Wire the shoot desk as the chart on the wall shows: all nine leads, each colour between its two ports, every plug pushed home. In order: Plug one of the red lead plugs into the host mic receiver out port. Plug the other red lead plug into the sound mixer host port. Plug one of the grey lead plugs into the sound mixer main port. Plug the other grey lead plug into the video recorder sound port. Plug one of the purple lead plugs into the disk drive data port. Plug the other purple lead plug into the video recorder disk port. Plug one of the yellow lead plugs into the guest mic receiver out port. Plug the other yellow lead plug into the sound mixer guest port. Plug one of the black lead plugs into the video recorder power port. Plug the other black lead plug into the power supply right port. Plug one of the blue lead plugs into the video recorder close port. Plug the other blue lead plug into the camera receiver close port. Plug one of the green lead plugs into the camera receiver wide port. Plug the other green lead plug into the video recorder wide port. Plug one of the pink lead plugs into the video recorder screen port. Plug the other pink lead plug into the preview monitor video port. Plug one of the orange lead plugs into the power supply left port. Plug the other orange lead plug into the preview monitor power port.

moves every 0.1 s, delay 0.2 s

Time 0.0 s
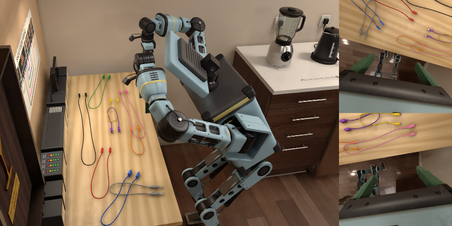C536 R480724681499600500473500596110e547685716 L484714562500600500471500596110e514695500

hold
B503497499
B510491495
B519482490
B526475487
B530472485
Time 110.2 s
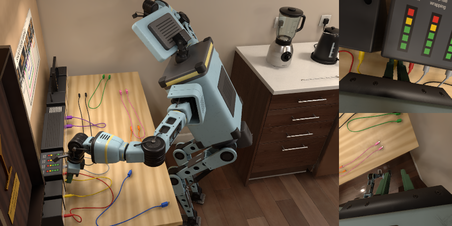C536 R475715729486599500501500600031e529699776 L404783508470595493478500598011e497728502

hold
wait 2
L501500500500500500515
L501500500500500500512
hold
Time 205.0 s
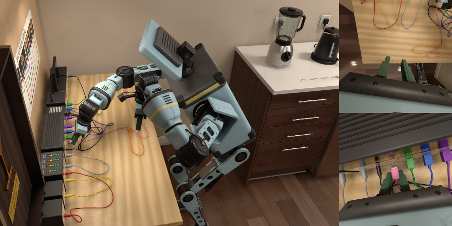C536 R393782572455589490479501598019e454729645 L480715524486599500499500600031e531703476

R494501499
R494500499500500501500
R494499499
R492499499
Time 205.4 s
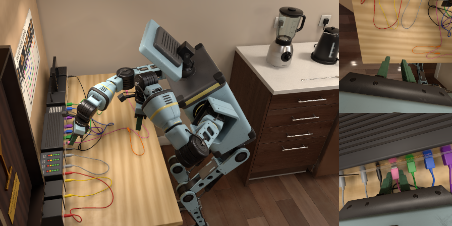C536 R390783571455589490479500598019e455730643 L480715524486599500499500600031e531703476

R491499499
R490499498
R490499498
R489499498
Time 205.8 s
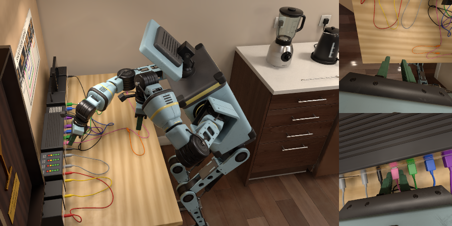C536 R389783571456589490479500598019e456730641 L480715524486599500499500600031e531703476

R488499498
R498502499500500500500
R498501499499500502500
hold
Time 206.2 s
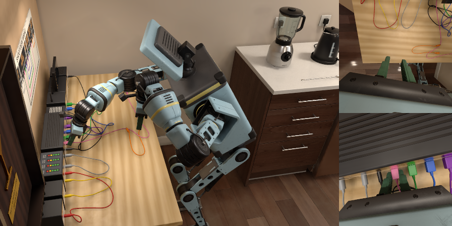C536 R389783571457590491479500598019e457730638 L481715524486599500499500600031e531703476

hold
hold
hold
R499500499499500502500
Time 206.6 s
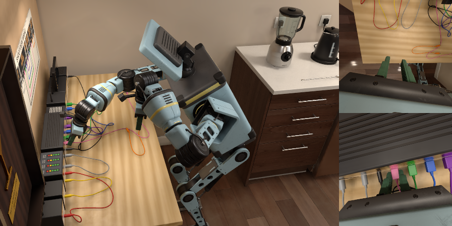C536 R389783571456589491479500598019e456730640 L480715524486599500499500600031e531703476

R501500500
R502499500
hold
hold
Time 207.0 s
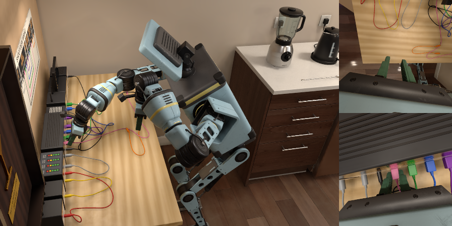C536 R389783571454588490479500598019e455730641 L480715524486599500499500600031e531703476

R501499500
hold
hold
hold
R500500500
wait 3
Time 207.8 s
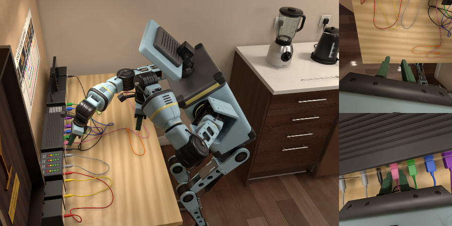C536 R389783571454588490479500598019e455730641 L480715524486599500499500600031e531703476

R500500500500500500515
R500500500500500500512
hold
hold
hold
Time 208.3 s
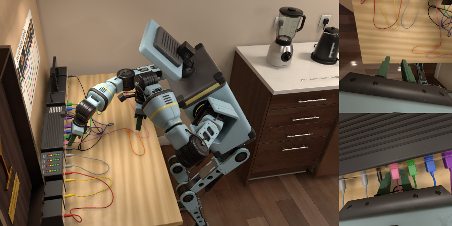C536 R389783571454588490479500598031e455730641 L480715524486599500499500600031e531703476

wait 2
R502492503
R504479506500502500500
R508471516500505499500
R513470526500508498503
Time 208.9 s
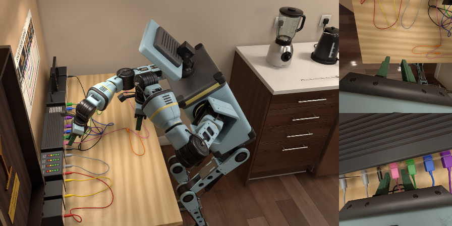C536 R390779572454588490480500598031e454728644 L480715524486599500499500600031e531703476

R517478538501512498500
R521490547501515498500e492490546
R524498555500517497500e494492552
R527501560500519496500
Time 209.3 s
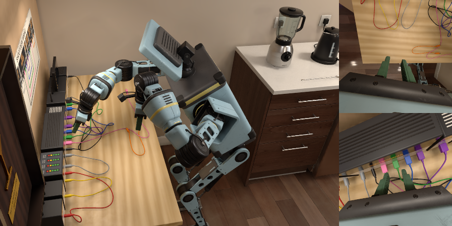C536 R395769584455589497493500600034e451724654 L480715524486599500499500600031e531703476

R529501562500520496500
R530501563500520496500
R529501563499520496500e508500553
R529502562499520496500
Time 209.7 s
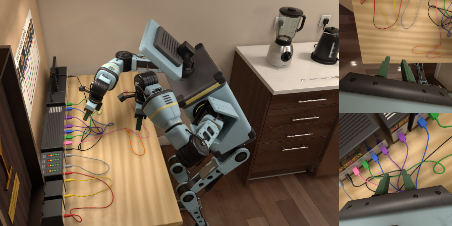C536 R406769610459591508521501598034e449722677 L480715524486599500499500600031e531703476

R530501562499521497500
R531501562499521497500
R530501562499520496500e523501551
R530502562499520496500e527499549
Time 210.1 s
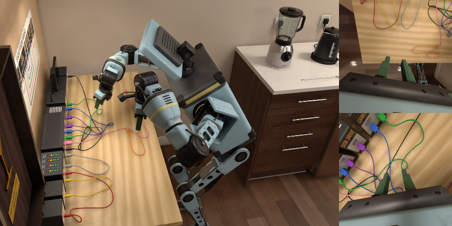C536 R418769637467593517549502587034e453723700 L480715524486599500499500600031e531703476

R530501562499521497500
R531501562498521497500
R531502562498521497500
R530501561498520497500
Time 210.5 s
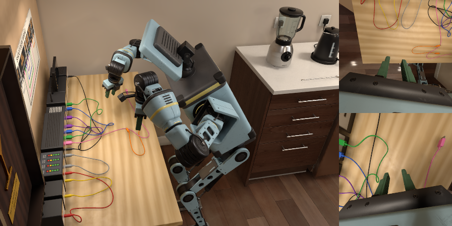C536 R431769667478595523575501566034e467724727 L480715524486599500499500600031e531703476

R529502557498519498500
R527504553498518498500
R522510544498514498500
R517517534499510499500
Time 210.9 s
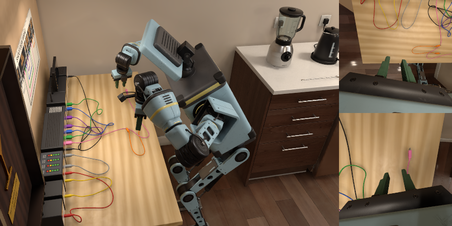C536 R443770692487596525591501543034e488725745 L480715524486599500499500600031e531703476

R512522524499507500500
R508522516499504500500
R504516509500502500500
R501507503
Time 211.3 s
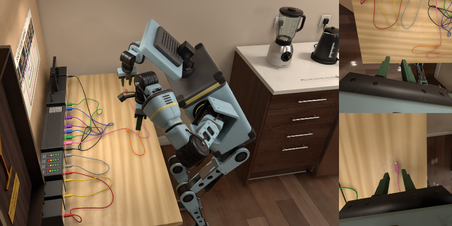C536 R448779704491597524595501532034e500727752 L480715524486599500499500600031e531703476

hold
R500500500
R500500500500500499488
R499502500501500496500
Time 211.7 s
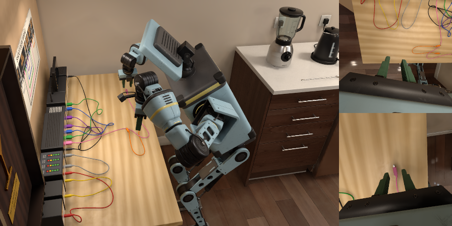C536 R448781705491596525595501531034e501727752 L480715524486599500499500600031e531703476

R496506499502500492500
R493509499504500487500
R492510499505500483500e466502484
R493510499504500485500
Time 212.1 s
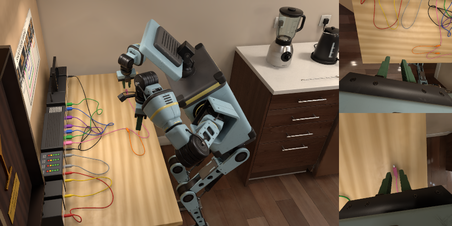C536 R447782705499596527595492531022e498727750 L480715524486599500499500600031e531703476

R495509500503500491500
R499511500502500496500
R500511500
R502508501501500497500
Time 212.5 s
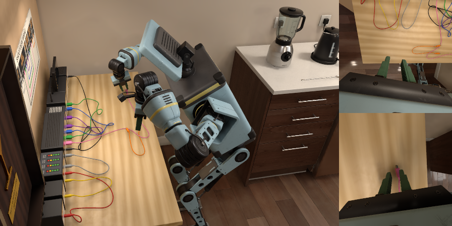C536 R445787704517593533591473530022e487729744 L480715524486599500499500600031e531703476

R505506502502500491500
R507508503503500487500
R508510503504500487500
R507511503502500494500
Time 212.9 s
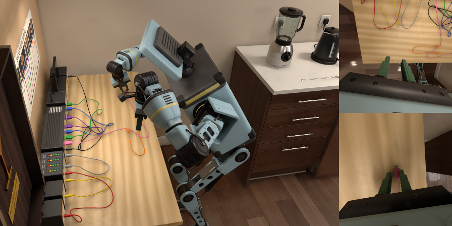C536 R446788705524590535589464529023e484730743 L480715524486599500499500600031e531703476

R504510502498500506500
R502507501496500515500
R503505501495500518500
R503505501494500518500
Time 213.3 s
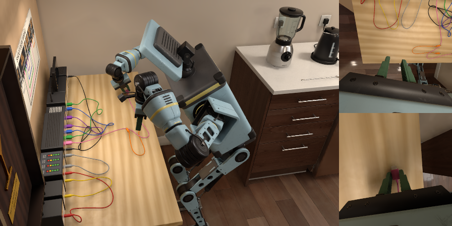C536 R449790705524590536589465529021e485730744 L480715524486599500499500600031e531703476

R503505501494500518497
R503504500495500516500
R502503499496500513500
R502502499497500509500
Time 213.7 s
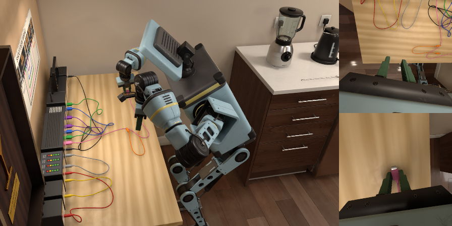C536 R449791706499596527595492531020e497729750 L480715524486599500499500600031e531703476

hold
hold
R500501500500500500490
R500501500500500500490
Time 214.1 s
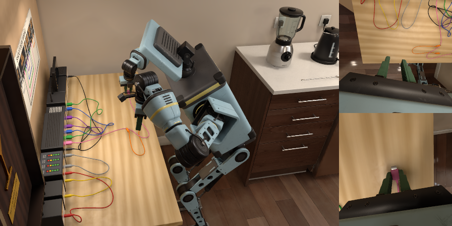C536 R450792705491596525595501531020e501729752 L480715524486599500499500600031e531703476

R500501500500500500490
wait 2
R498488499500499500500
R495475499500498500500
R492463501500497500500
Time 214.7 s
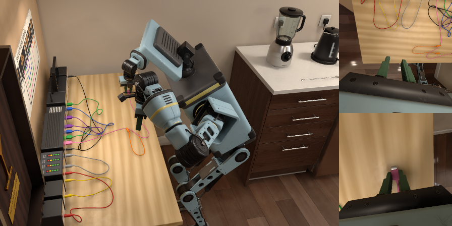C536 R450791705491596525595500531019e501728752 L480715524486599500499500600031e531703476

R491459505500496500500
R489466517500493500500
R488477532500490500500
R487487546500488500500
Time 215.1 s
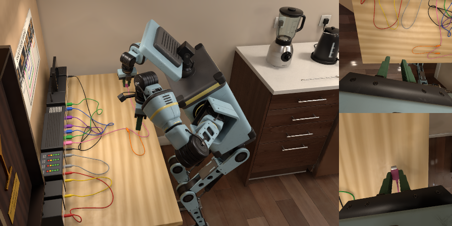C536 R446776707490597524593501537019e502726752 L480715524486599500499500600031e531703476

R486494554500486500500
R485497560500484500500
R484497561500484501500e521501505
R483497559501484501500e513502503
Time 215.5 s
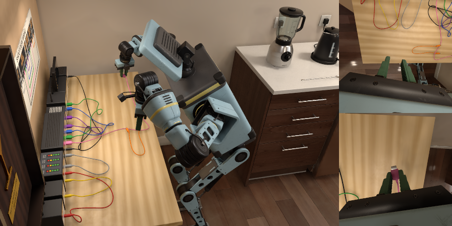C536 R440771727486597521584500554019e514725756 L480715524486599500499500600031e531703476

R479498554501484501500e502501501
R467498542501483501500e484500497
R455499527501482501500
R445499508501483500500
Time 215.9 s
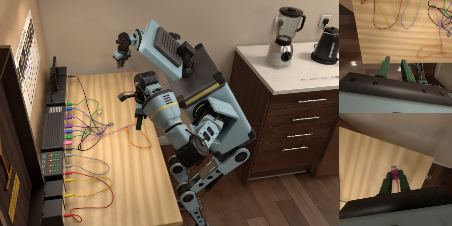C536 R432770749481597518571501570019e517725756 L480715524486599500499500600031e531703476

R442500491501483500500
R445500472501482501500
R452500458501482501500e456499480
R461499446500483501500e464497481
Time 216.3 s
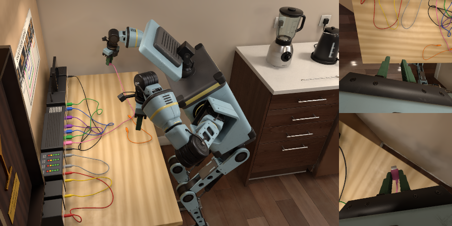C536 R411769754478597512551501586019e499726751 L480715524486599500499500600031e531703476

R470499440500484501500e470498482
R475500437500483500500e472499481
R476500437500483500500e470500478
R476501438500484500500e469500475
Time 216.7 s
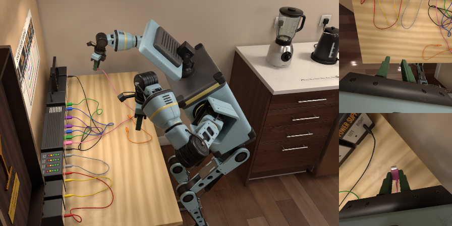C536 R394769732474596507528501596019e484725742 L480715524486599500499500600031e531703476

R476501439500484500500e471499473
R476500440500484501500
R477500442499485501500
R479504451500488500500
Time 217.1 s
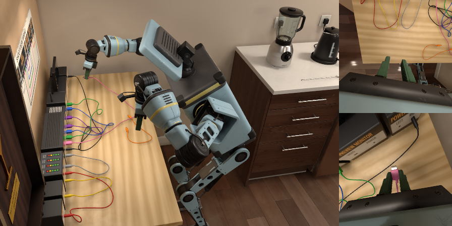C536 R385770705474596501503500600019e471725731 L480715524486599500499500600031e531703476

R481510462500490500500
R484515474500493500500
R487518485500495501500
R490520492500497501500
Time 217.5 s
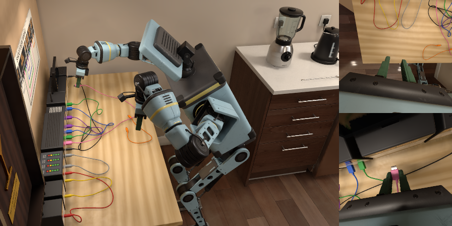C536 R376771683474596495484500599019e460726717 L480715524486599500499500600031e531703476

R492519496
R495511498500499500500
hold
hold
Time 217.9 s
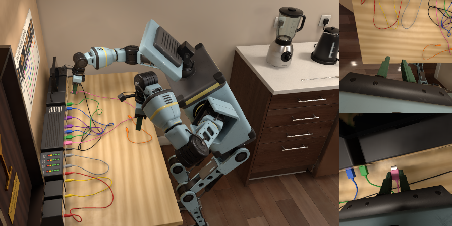C536 R371780679474596494479500598019e457730711 L480715524486599500499500600031e531703476

R500500500
hold
R498502500
R497503501
R496504501500501501500
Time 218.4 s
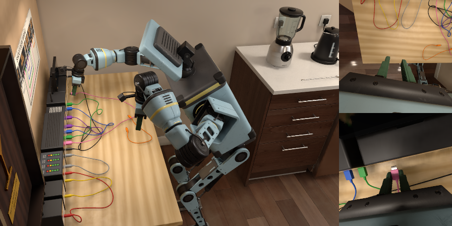C536 R371781678474596494478500598019e457730710 L480715524486599500499500600031e531703476

R496504501
R496503501
R495502500
R494502499
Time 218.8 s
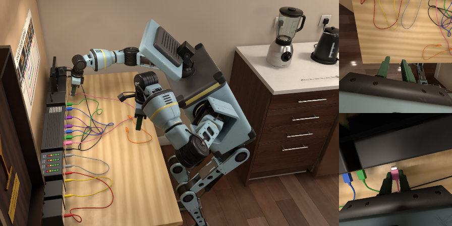C536 R369782679473596494479500598019e456731709 L480715524486599500499500600031e531703476

R494502498
R495501498
R495499499
R494499499
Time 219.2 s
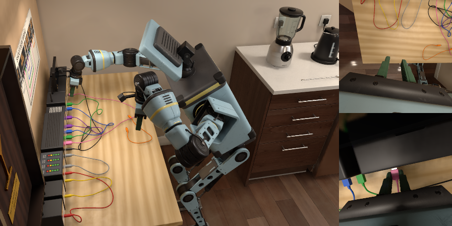C536 R367783678473596494479500598019e455731706 L480715524486599500499500600031e531703476

R492499499
R491499499
R490500498
R490499498
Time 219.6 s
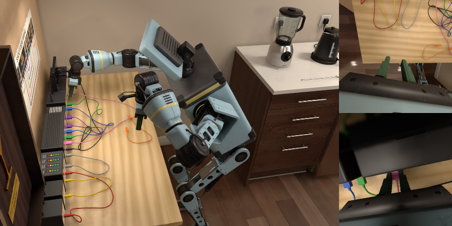C536 R366783678474596494479500598019e454731703 L480715524486599500499500600031e531703476

R489499498
R488500498499500503500
R498502500500500500500
hold
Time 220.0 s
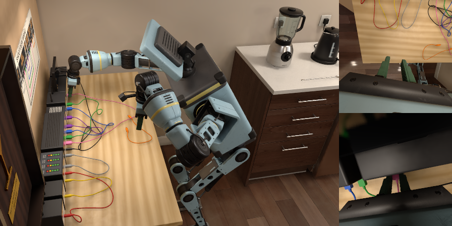C536 R365783678476597494479500598019e452731699 L481715524486599500499500600031e531703476

hold
hold
hold
hold
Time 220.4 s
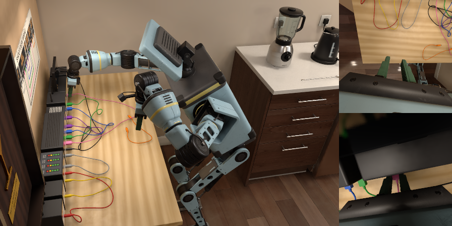C536 R365783678476597494479500598019e453731700 L480715524486599500499500600031e531703476

R500502499
R502502500
hold
hold
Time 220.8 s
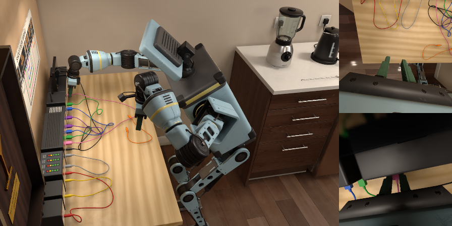C536 R365783678475597494479500598019e453731701 L480715524486599500499500600031e531703476

R502502500
hold
R500500500500500500500
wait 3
R500500500500500500514
R500500500500500500512
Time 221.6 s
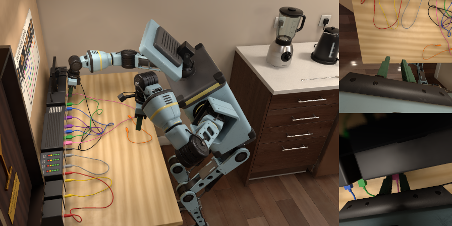C536 R365783678475597494479500598019e453731702 L480715524486599500499500600031e531703476

hold
hold
hold
hold
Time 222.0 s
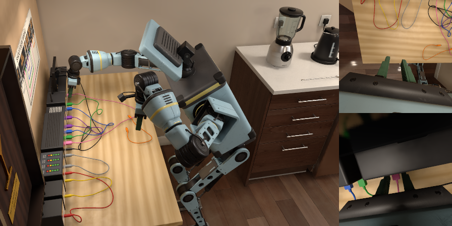C536 R365783678475597494479500598031e453731702 L480715524486599500499500600031e531703476

R501499500
R505491499500500499500
R509480497500499498500
R518472491500497498500
R527471484501496498491
R537480478501495498500
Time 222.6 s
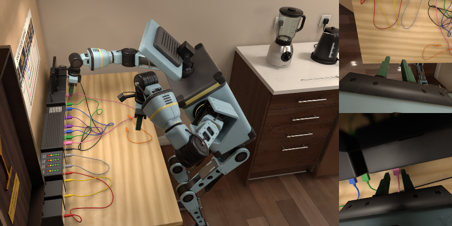C536 R368778677476597494478500598031e454729703 L480715524486599500499500600031e531703476

R545492473500493497500
R552499470500492496500e513500522
R555500467501492496500e511499517
R557501465501491496500e507499511
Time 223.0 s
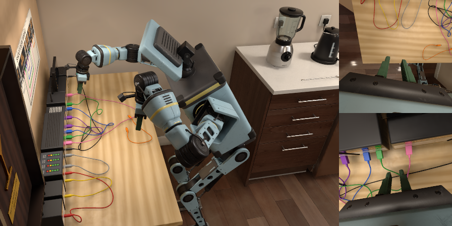C536 R385771668480598493469500595022e458727713 L480715524486599500499500600031e531703476

R558502465501491496500e505500508
R558501466501491496500e503500505
R558500466502491496500e499500499
R557500466502491496500e495499492
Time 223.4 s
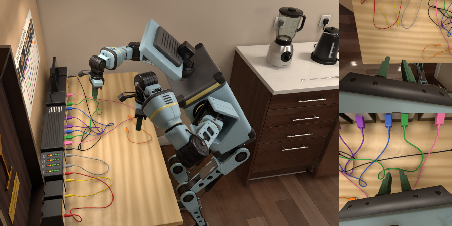C536 R413771652486599493456500590022e462727720 L480715524486599500499500600031e531703476

R557501465501491496500e493498489
R554503467501492496500
R550506471502493497500
R540512476501494497500
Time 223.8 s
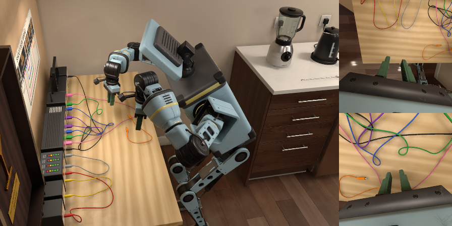C536 R437771638491599494445500584022e460726716 L480715524486599500499500600031e531703476

R530520482500496497500
R520523487500497498500
R513523492
R507515496
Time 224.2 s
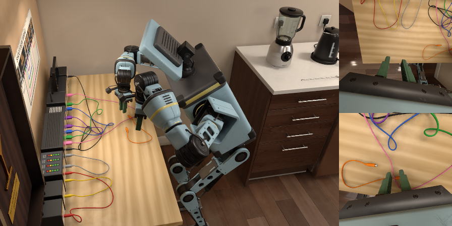C536 R451777631494600495440500580022e457729711 L480715524486599500499500600031e531703476

R503506498
hold
hold
R498509500
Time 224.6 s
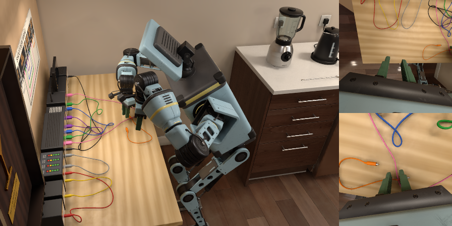C536 R453782630494600495439500579022e456732709 L480715524486599500499500600031e531703476

R497518501
R497520501
R498516500
R500514500
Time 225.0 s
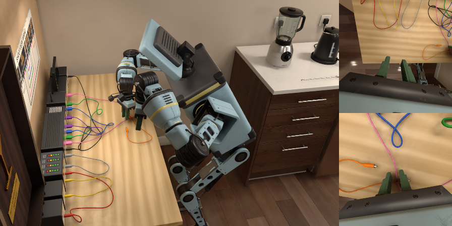C536 R453787630494600495439500579022e456734709 L480715524486599500499500600031e531703476

R500512500e500502500
R500508500
hold
R500502500
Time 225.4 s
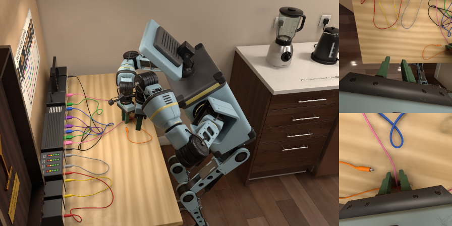C536 R452792630494600495439500579022e457737709 L480715524486599500499500600031e531703476

R500502500500500500478
hold
hold
hold
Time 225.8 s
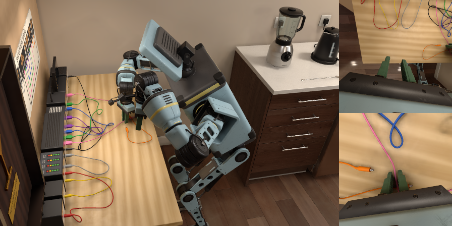C536 R452792630494600496439500579003e457737709 L480715524486599500499500600031e531703476

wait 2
R494490503500496500500
R487479507500492500500
R477475513500486500500
R469481518500481500500
